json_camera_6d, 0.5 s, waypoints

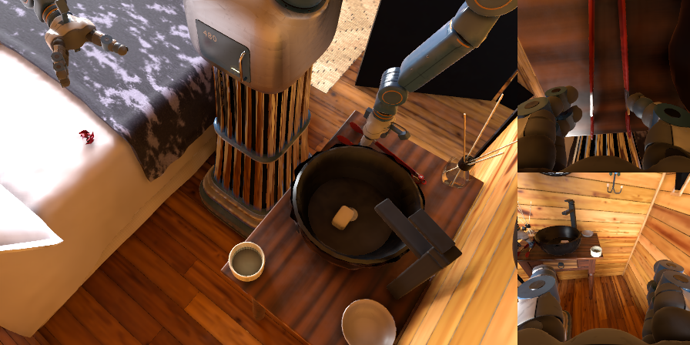R -372 -247 863, 61 78 -14, -76 53 -37, 115, tips 0 -72 116, 15 70 117, -15 70 117. L 330 -99 1131, 1 50 87, -66 65 -37, 58, tips 0 41 115, 15 -40 117, -15 -40 117. Camera 978, 0 -50 -87
{"right": {"position": [-0.372, -0.247, 0.863], "rotation": [0.217, -0.331, -0.918, -0.760, 0.533, -0.372], "gripper": 0.115, "thumb": [0.000, -0.072, 0.116], "index": [0.015, 0.070, 0.117], "middle": [-0.015, 0.070, 0.117]}, "left": {"position": [0.330, -0.099, 1.131], "rotation": [0.751, 0.570, -0.334, -0.661, 0.653, -0.371], "gripper": 0.058, "thumb": [0.000, 0.041, 0.115], "index": [0.015, -0.040, 0.117], "middle": [-0.015, -0.040, 0.117]}}

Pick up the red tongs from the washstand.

{"right": {"position": [-0.372, -0.247, 0.862], "rotation": [0.218, -0.331, -0.918, -0.760, 0.533, -0.373], "gripper": 0.115, "thumb": [0.000, -0.072, 0.116], "index": [0.015, 0.070, 0.117], "middle": [-0.015, 0.070, 0.117]}, "left": {"position": [0.361, -0.065, 1.138], "rotation": [0.751, 0.570, -0.334, -0.661, 0.653, -0.370], "gripper": 0.058, "thumb": [0.000, 0.041, 0.116], "index": [0.015, -0.040, 0.117], "middle": [-0.015, -0.040, 0.117]}}
